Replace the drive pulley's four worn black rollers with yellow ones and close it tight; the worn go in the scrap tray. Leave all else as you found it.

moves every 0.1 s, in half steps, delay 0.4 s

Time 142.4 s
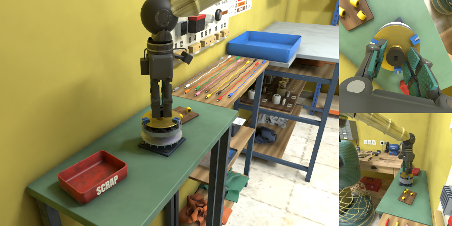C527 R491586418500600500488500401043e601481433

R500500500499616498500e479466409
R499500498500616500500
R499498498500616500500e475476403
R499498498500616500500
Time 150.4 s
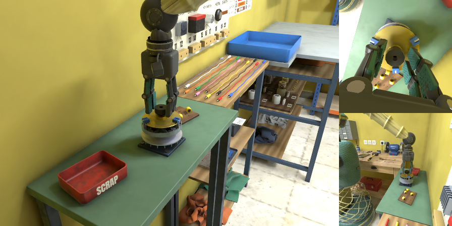C527 R491586418500600500410500544043e592466394

R500500500500608500500
R499500498500566500500
R500500500500522500500
hold
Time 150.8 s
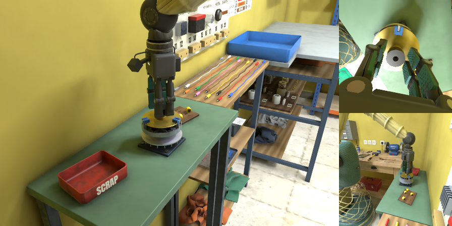C527 R492585418500600500490500599043e583467368

hold
R500500497501462502460
R499500498501424502460e529484563
R501500502500402500460
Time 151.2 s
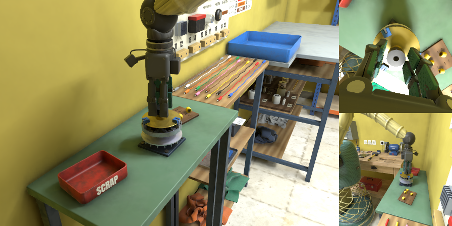C527 R492585419500600500519500598043e580469361

R499500498502390499466e537488596
R499500498502382499500
R499500498500384500500
R499500498500384500500e534506605
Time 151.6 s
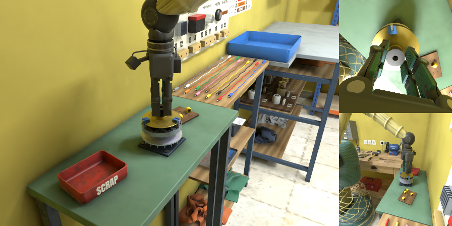C527 R492586419500600500472500596032e585466372

R499500498500382500500
R499500498498382501500
R499500498498382501500e527526606
R499500498500384500500
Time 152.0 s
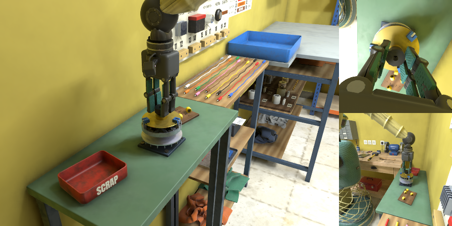C527 R492586418500600501408500538032e592466393

R499500498499384498500e522540600
R499500498499382498500
R499500498499382498500e515548590
R499500498500384500500
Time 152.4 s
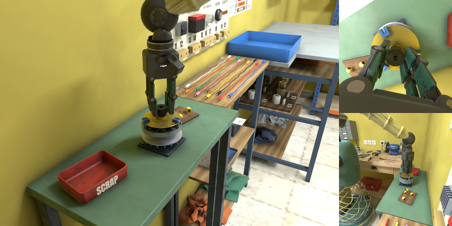C527 R492585418500600501413500451032e598471414

R499500498500384500500e509552577
R499500498500386500500
R499500498500388500500e504552563
R499500498501388502500
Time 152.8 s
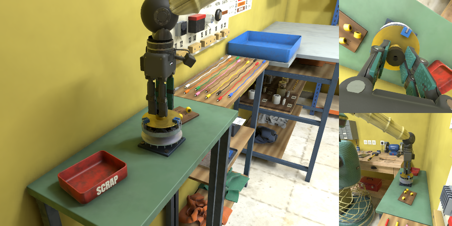C527 R492585418500600500484500401032e602480433

R499500498501388502500e501550550
R499500498503390500500
R499500498501392502500e499546541
R499500498501394502500
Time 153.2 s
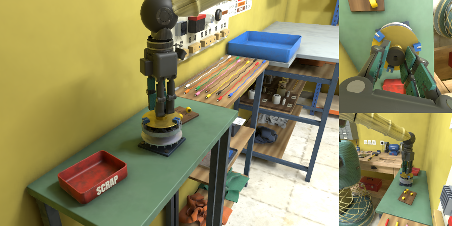C527 R492585418500600500565500424032e603492447

R499500498501394502500e497544535
R499500498500394500500
R499500498500392500500
R499500498501394502500e498540527
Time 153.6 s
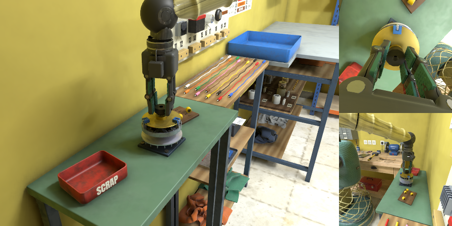C527 R492585418500600500599500487031e603499454

R499500498500394500500
R499500498500394500500
R499500498500396500500e495534519
R499500498500398500500
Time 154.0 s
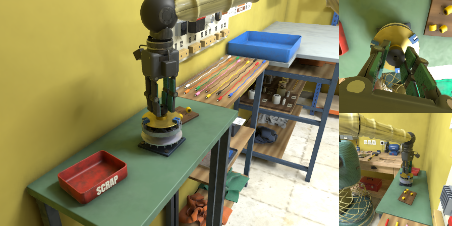C527 R491585418500600500571500570031e602510462

R499500498500428500500
R499500498500470500500
hold
hold
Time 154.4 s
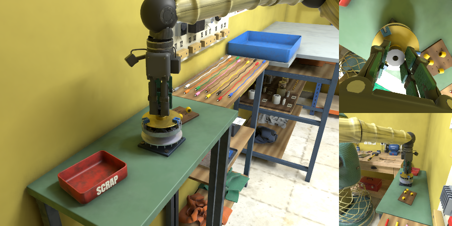C527 R491585418500600500499500600031e602517466

R499500498500538500511e502492496
R499500498500576500500
R499500498500596500500e503472485
R500498497500604500500
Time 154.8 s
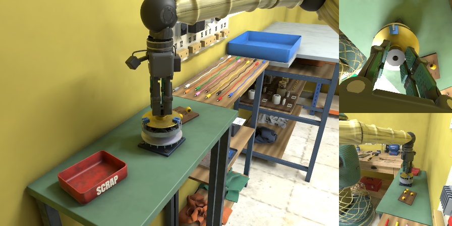C527 R491585418500600500485500599031e601518467

R502500499500606500500e505468481
R500500500500606500500
R502500499498606501500
R500498497498606501500e503462475
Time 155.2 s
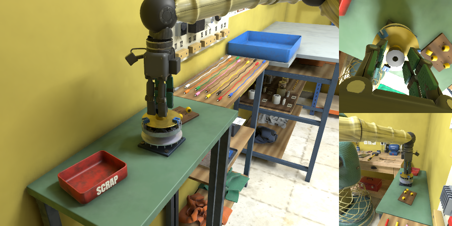C527 R491585418500600500550500586043e602513464

R500498497500606500500
R500500500499608498500e501462469
R499498498500608500500
R500498500500608500500e502458463
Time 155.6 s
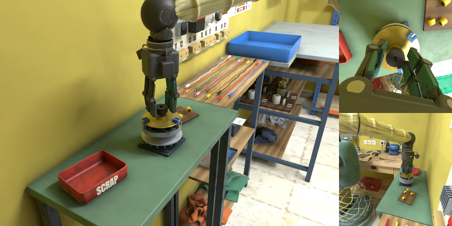C527 R491585418499600500597501523043e603505459

R500498497500608500500
R499498498498612501500
R499498498498612501500e499454450
R502498499500614500500
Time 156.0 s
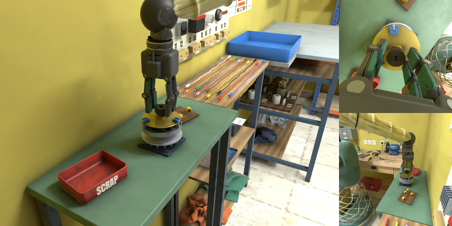C527 R491585418500600500583500444043e603495451

R500500500499616498500e493452437
R499498498500616500500
R499498498500616500500e489452425
R502498499498616501500
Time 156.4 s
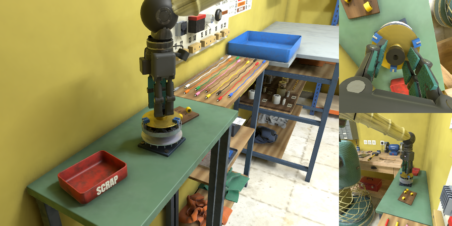C527 R491585418500600500511500401043e603485439

R500498500498616501500
R500500500500616500500e481464411
R499498498500616500500
R500500500499616498500
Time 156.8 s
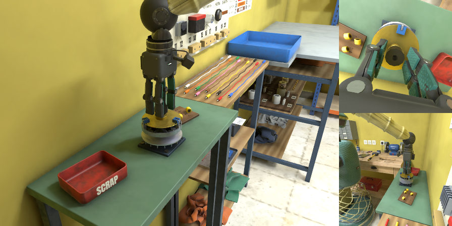C527 R491585418500600500429499430043e600474422

R502498499500616500500e473480404
R500500497500616500500
R500500500498616501500
R499500498498616501500e468498401
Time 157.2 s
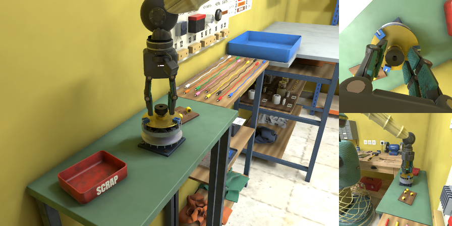C527 R491585419500600500401500512043e595467402

R499498498500616500500
R500498500500616500500e462512403
R500500500500608500500
R502500499500566500500
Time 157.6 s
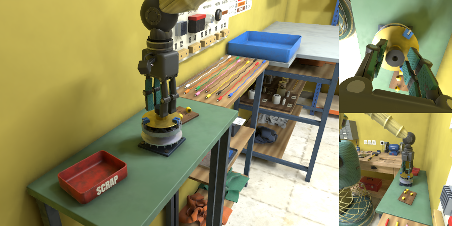C527 R491585418500600500438500579043e590465385

R502500499500522500500
R501500502
hold
hold
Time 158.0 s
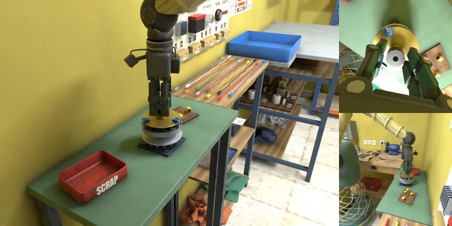C527 R491585418500600500518500598043e581468362

hold
R502500499500462500460
R502500499500424500460e528486565
R501500502500402500460
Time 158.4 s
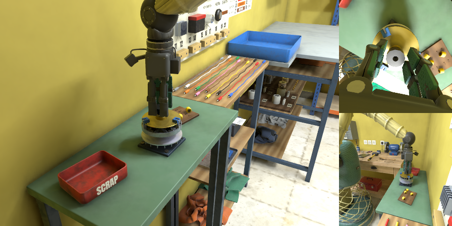C527 R491585418500600500520500598043e581468362

R499500498500388500500e537490596
R499500498502382499500
R499500498500382500500e537500606
R499500498500384500500
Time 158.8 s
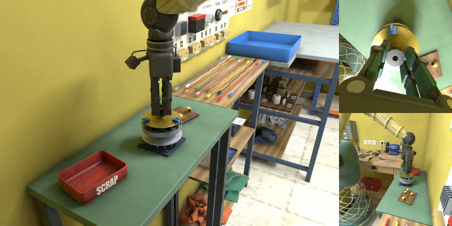C527 R492585419500600500482500598031e583467369

R499500498498384501500e534514608
R499500498498384501500
R499500498500382500500e529528605
R499500498500382500500
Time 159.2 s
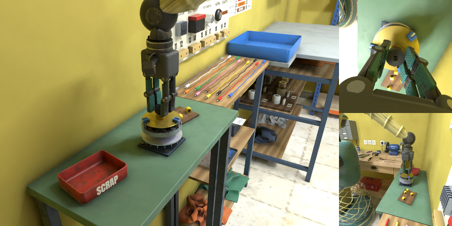C527 R492585418501600501407500538031e593466394

R499500498500384500500
R499500498500382500500e517544593
R499500498500382500500
R499500498499382498500e510552584
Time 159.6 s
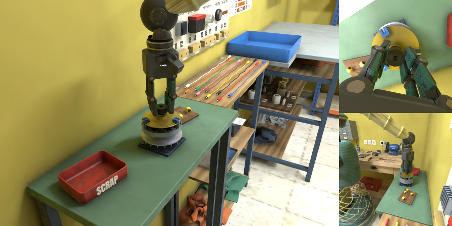C527 R492585418500600501413500451031e599472416

R499500498500384500500
R499500498500386500500e505554568
R499500498502386499500
R499500498500388500500e502552554
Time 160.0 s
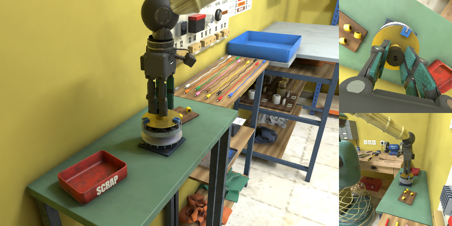C527 R492585418500600500484500401031e602481435

R499500498501388502500
R499498498501390502500e500548546
R499498498501392502500
R499496498501394502500
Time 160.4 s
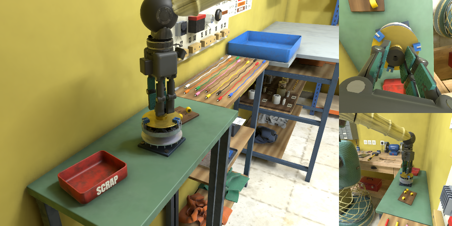C527 R492585418500600500565500424031e603492448

R499496498501394502500e499542534
R499496498501392502500
R499494498501394502500
R499494498500394500500e500538526
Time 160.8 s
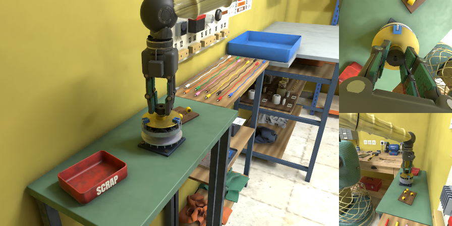C527 R491585418500600500600500496031e603502456

R499492498500394500500
R499492498501392502500e499534521
R500490497501394502500e498532520
R499490498500398500500e498530517
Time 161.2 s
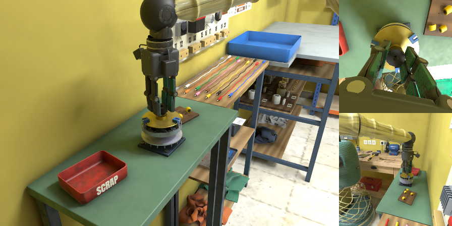C527 R491585418500600500578500563031e603508461

R499490498500430500500
R499490498500470500500
hold
hold
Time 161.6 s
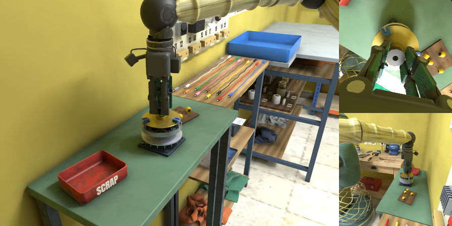C527 R491585418500600500499500600031e602518467

R500490497500524500512
R500490497500552500500
R502494499500576500500e504478489
R500504500500592500500
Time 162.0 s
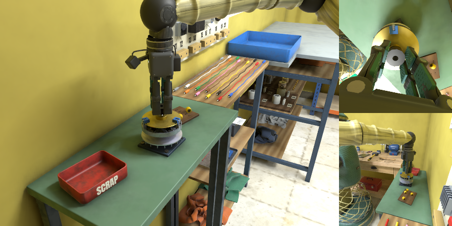C527 R491585418500600500485500599031e601519467

R500504500500598500500e503472485
R500502497500600500500
R500500497498600501500
R500502500498600501500e504468479
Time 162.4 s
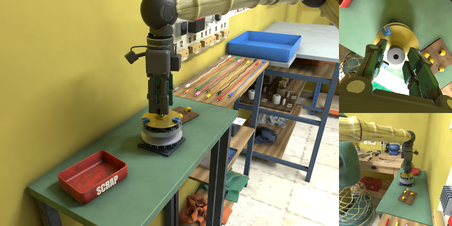C527 R491583418500600500529500596043e602516466

R500502500500600500500
R500502500499594498500e501470476
R500498497500556500500
R500498500500518500500
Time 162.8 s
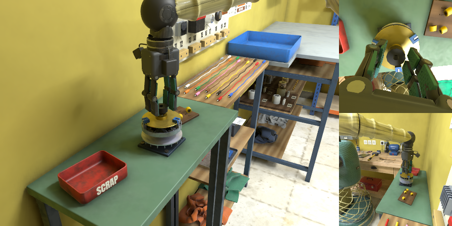C527 R491584418499600500591501541043e603507460

R500500500
R499500498500500500500
hold
R502500499500500500460
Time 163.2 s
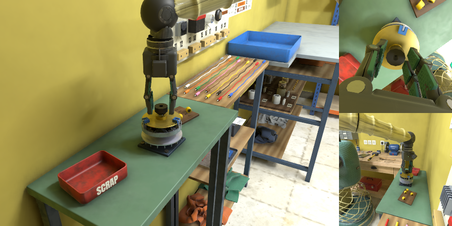C527 R491584418500600500600500497043e603503457

R500500500500500500460
R500500500500500500460
R499498498500500500469
R499498498500492500500
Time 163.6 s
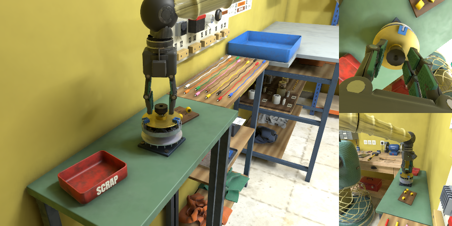C527 R491585418500600500600500496042e603503457

R499498498501456502500
R499496498501416502500e499532524
R500496500500398500500
R500496500500394500500
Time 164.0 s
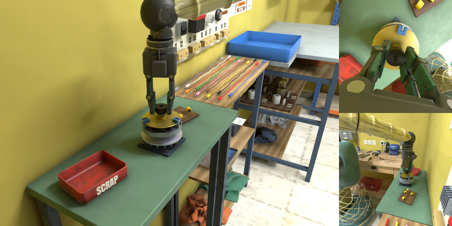C527 R491585418500600500600500497031e603503457

R499496498501392502500e496536524
R499496498501394502500
R500498500500394500500e496536521
R500498500502396499500
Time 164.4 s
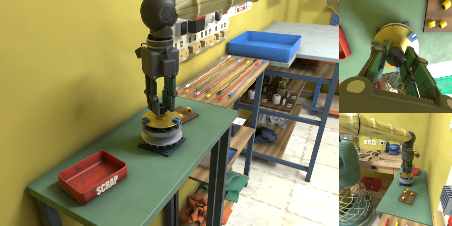C527 R491584418500600500576500565031e603509462

R500498500502414499500
R500498497500454500500e499516508
hold
R500500500
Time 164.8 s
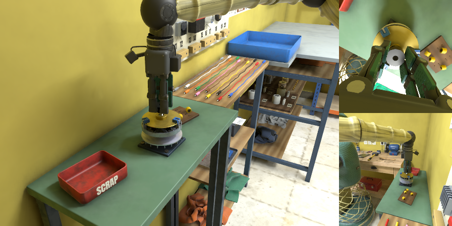C527 R491584418500600500506500600031e602517466

hold
hold
hold
R500498497
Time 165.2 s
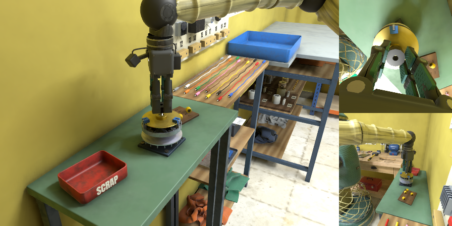C527 R491583418500600500486500599031e601519467

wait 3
R499484483500508500500
R499472460500518500500
R499480424500534500500
R498502397500548500500e465464459
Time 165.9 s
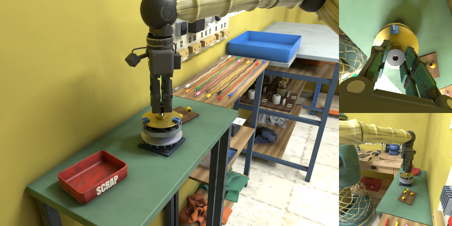C527 R491583418500600500486500599031e601519467

R497528390500552500500e455472456
R495552397500550500500e452480459
R498578423498538501500e454498470
R499598447498526501500e459514484
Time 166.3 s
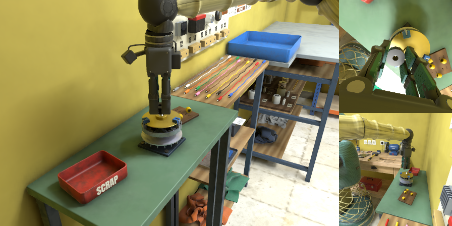C527 R491580403500600500511500599031e597512460

R500592474e468524495
R499574493497504500500e480526503
R500550500e488520504
R500530500e492512503
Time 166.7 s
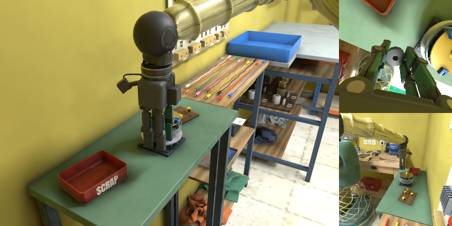C527 R491593387500600501538499593031e589509454

R502514499e496506501
Re498504501
R500500500
hold
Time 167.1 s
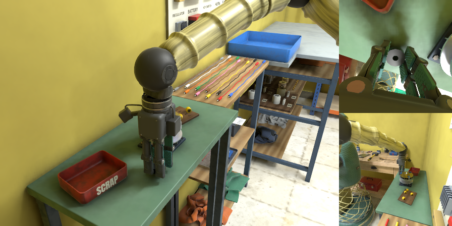C527 R490608385500600499541500591031e583514453

hold
hold
R500500500501500502513
hold
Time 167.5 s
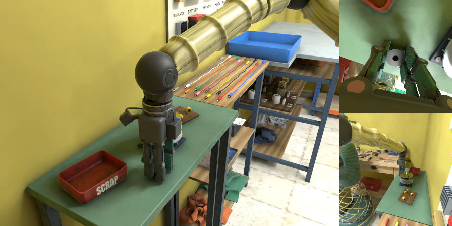C527 R490609385500600499541501591031e583515454

hold
hold
R500484500
R502456499
R501424507500506500500
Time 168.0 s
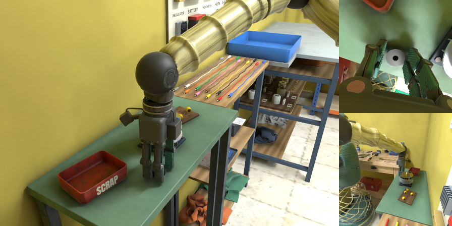C527 R490609385499600500541500591044e583515454

R501400524499514498500e537468502
R502398552499528498500e546472510
R503416584500546500500e556476517
R503444607500558500500e557484521
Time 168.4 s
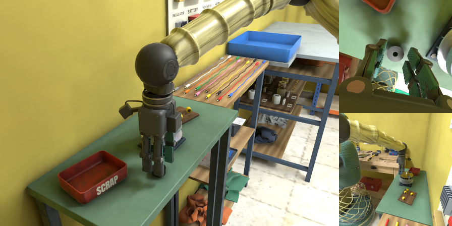C527 R491603385499600500542500591044e584513453

R504470619499566498500e553494525
R502500603502558499500e536502523
R501530566502536499500e515510516
R499544528502518499500
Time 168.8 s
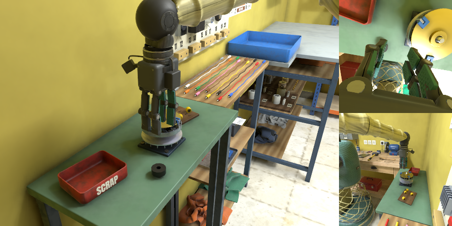C527 R491582402499600499569501573044e598506457

R499538508
R500522500
hold
hold
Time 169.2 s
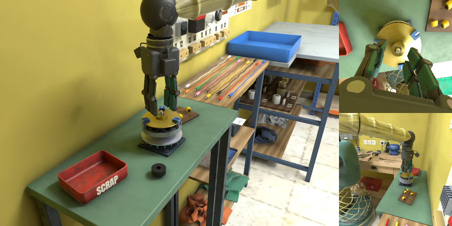C527 R491586418500600499588500548044e602508460

R500500500
hold
hold
hold
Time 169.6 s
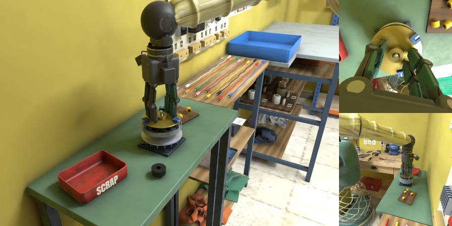C527 R491589418500600500588500548044e602508461

R499500498500500500460
R499500498500500500460
R502500499500500500460
R502500499500500500471
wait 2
R499492498
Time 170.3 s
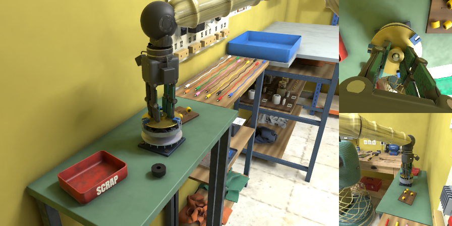C527 R492589418500600500588500548028e602508461

R499480498
R499462493
R499448483
R499454460501500502500e496482485
